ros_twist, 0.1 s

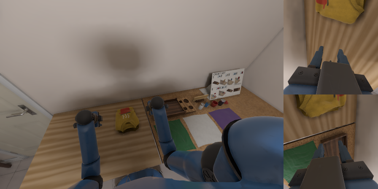R 502 -191 199, 41 0 -91, 91 -1 41, 46. L 507 189 199, 41 0 -91, -91 1 -41, 46. Base. Camera 108 -21 819, 67 -18 -72, -26 -97 0

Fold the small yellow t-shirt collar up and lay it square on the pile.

finished: true
